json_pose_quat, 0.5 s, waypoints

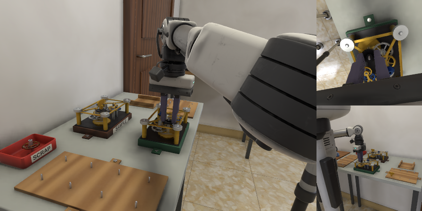R 578 9 83, 0 0 -100, 100 -1 0, 20. Base. Camera 470 513 294, 25 -91 -33, -96 -29 6
{"arm": {"position": [0.578, 0.009, 0.083], "rotation": [0.002, 0.709, 0.705, 0.001], "gripper": 0.020}, "base": [0.000, 0.000, 0.000]}

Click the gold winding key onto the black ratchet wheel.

{"arm": {"position": [0.575, -0.018, 0.111], "rotation": [0.002, 0.709, 0.705, 0.002]}}
